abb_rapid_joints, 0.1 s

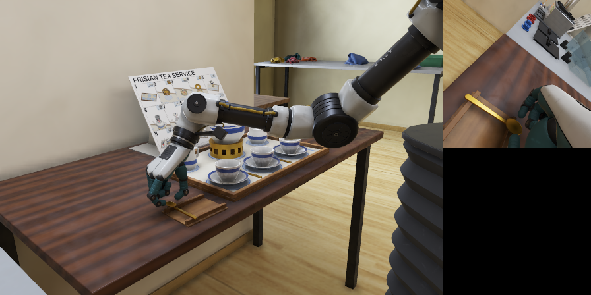R joints 28 28 74 52 -75 -45, 547 -374 20, 0 0 -100, 80 60 0, 15, tips 17 26 106, 17 68 107, 6 43 75, -10 40 66, -22 39 60. Torso joints 330. Base. Camera 526 416 396, -12 -95 -30, -99 14 -2
MoveAbsJ [28.2,28.2,74.4,51.6,-74.8,-45.2], vmax, fine, tool0;
g_MoveTo 14.7;
Set_thumb [16.8,25.9,106.4];
Set_index [17.3,68.1,107.4];
Set_middle [6.1,43.3,74.5];
Set_ring [-10.4,40.1,66.1];
Set_little [-21.6,39.2,60.0];
Set_torso [330.0];
Set_base [0.0,0.0,0.0];

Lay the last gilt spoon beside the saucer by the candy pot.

MoveAbsJ [28.2,27.8,73.3,51.4,-74.0,-46.0], vmax, fine, tool0;
g_MoveTo 14.4;
Set_index [17.3,68.1,107.5];
Set_middle [6.5,43.4,74.5];
Set_ring [-10.5,40.1,66.1];
Set_little [-21.3,38.8,59.9];
